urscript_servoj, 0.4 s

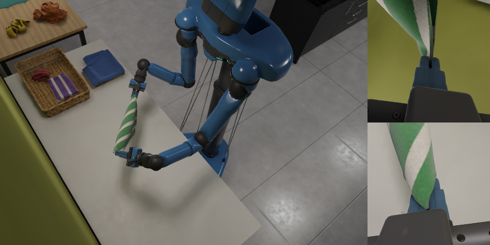R joints 30 -12 139 35 -100 -61, 414 -263 1054, 58 32 -75, 65 -74 18, 7. L joints 1 27 86 61 -72 157, 688 39 1134, 47 -82 -31, 62 56 -54, 3. Torso joints 762. Base. Camera 964 761 2554, -39 -40 -83, -79 61 8
servoj([0.5252, -0.2141, 2.4189, 0.6130, -1.7437, -1.0602]) # right
rq_move(236) # right
servoj([0.0132, 0.4632, 1.4975, 1.0593, -1.2565, 2.7340]) # left
rq_move(248) # left
set_torso([0.762])
set_base([0.000, 0.000, 0.0000])

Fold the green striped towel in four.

servoj([0.5261, -0.2147, 2.4194, 0.6141, -1.7438, -1.0612]) # right
rq_move(239) # right
servoj([0.0136, 0.4627, 1.4985, 1.0592, -1.2563, 2.7349]) # left
rq_move(254) # left
set_base([0.000, 0.000, -0.0002])
